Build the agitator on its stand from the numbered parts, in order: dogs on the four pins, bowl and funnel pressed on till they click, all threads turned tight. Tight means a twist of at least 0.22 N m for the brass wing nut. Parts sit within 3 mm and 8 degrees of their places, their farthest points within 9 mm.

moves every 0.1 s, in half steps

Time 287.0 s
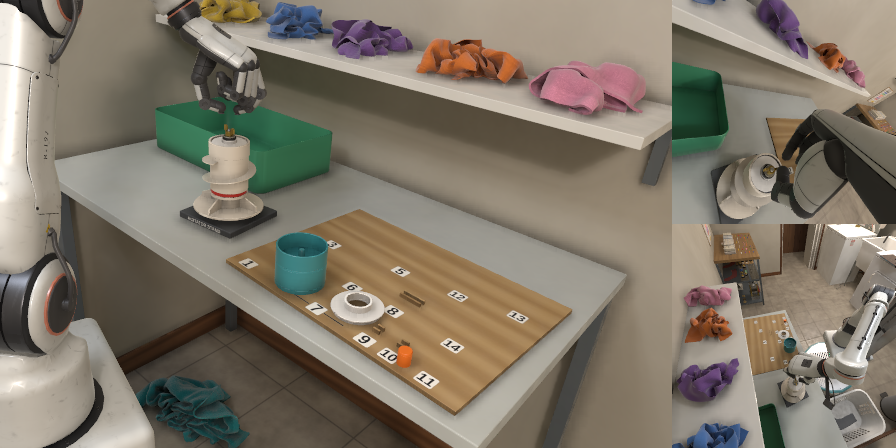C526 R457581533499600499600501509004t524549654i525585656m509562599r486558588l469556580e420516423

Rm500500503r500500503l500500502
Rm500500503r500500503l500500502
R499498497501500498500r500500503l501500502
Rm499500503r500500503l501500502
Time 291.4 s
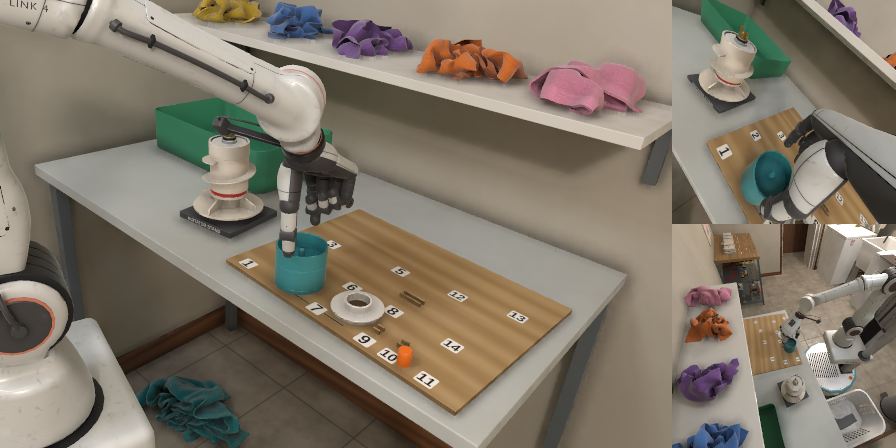C526 R499612473500600500532500595069t522504677i522628678m509562606r486557594l470556584e413511388

hold
hold
R500500500
hold
R500500500
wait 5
R498506493
R497514486
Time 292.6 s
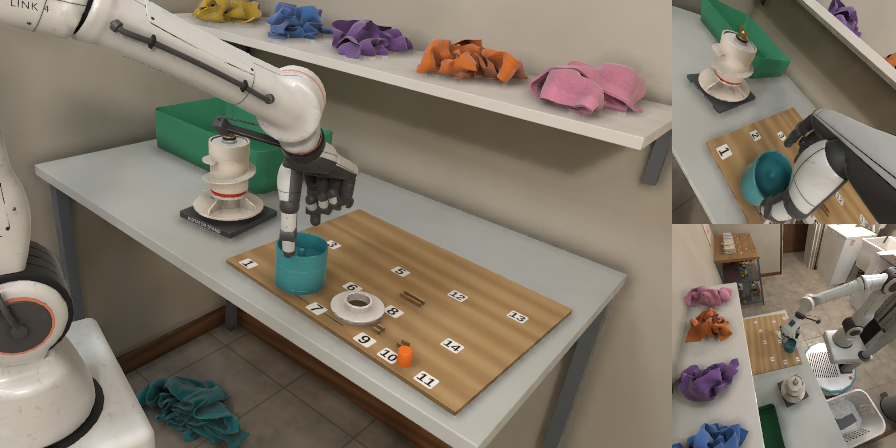C526 R499612473500600500532500595069t522504677i522628678m509562606r486557594l470556584e413511388

R498524489
R500528496
R500524500
R500514500
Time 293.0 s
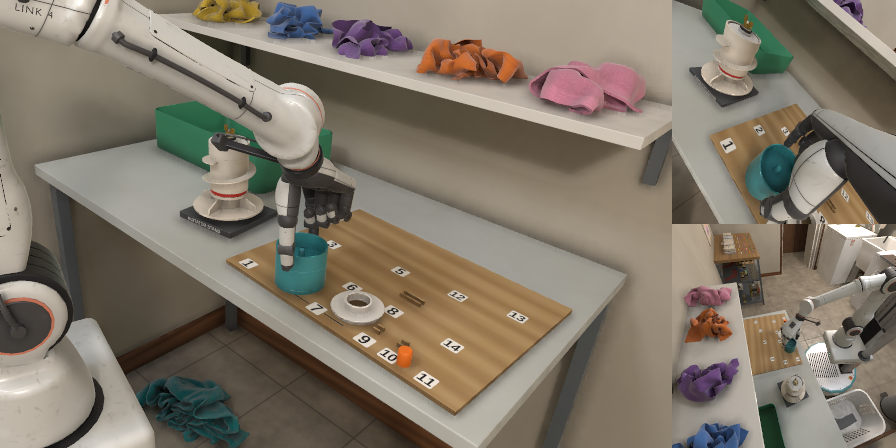C526 R499618472500600500532500595069t522504677i522628678m509562606r486557594l470556584e414511389

hold
R499500497500500500500
hold
R501498498
Rt500501500i500498500
Rt500507500i500492500
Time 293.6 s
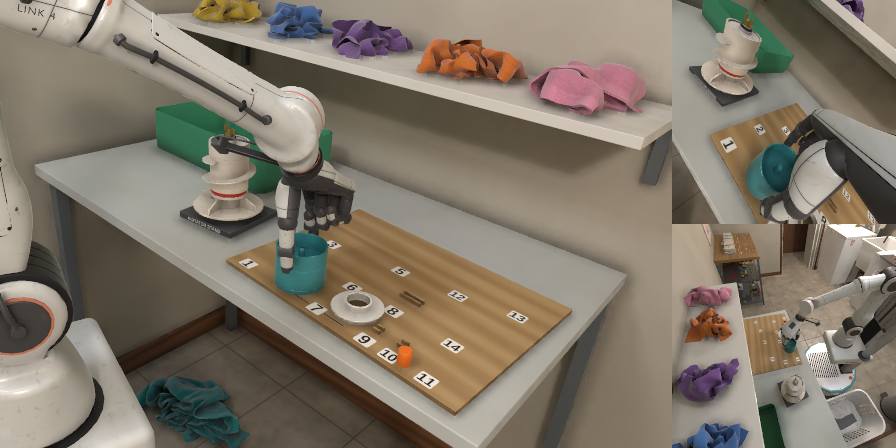C526 R499619472499600500532500595069t522504677i522627678m509562606r486557594l470556584e414511389

Rt500511500i500488500
Rt500510500i500489500
Rt500499500i499500500
Rt500505500i500494500m500500498r500501498l500500499
Rt500512500i501487500m500499495r500500496l501500496
